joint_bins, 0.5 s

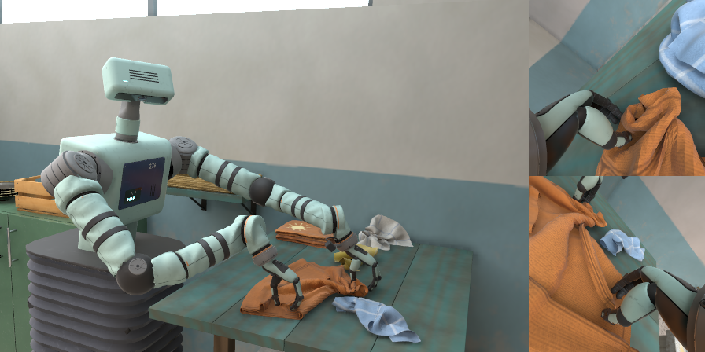R joints 55 19 -41 90 47 -104 86, 577 -39 815, 1 0 -100, 100 1 1, 28, tips 12 19 104, 17 60 105, 3 60 105. L joints 75 27 -52 47 56 -73 73, 723 172 813, -1 -1 -100, -97 -26 1, 25, tips 12 -20 104, 18 -58 105, 3 -58 105. Torso joints 202. Base. Camera 985 -1119 1324, -40 90 -16, 91 41 3

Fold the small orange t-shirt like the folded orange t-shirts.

126 128 128 132 128 124 131 38 128 130 128 128 123 128 128 124 128 126 130 128 136 128 124 133 30 128 127 128 128 133 128 128 132 128 128 128 128 128
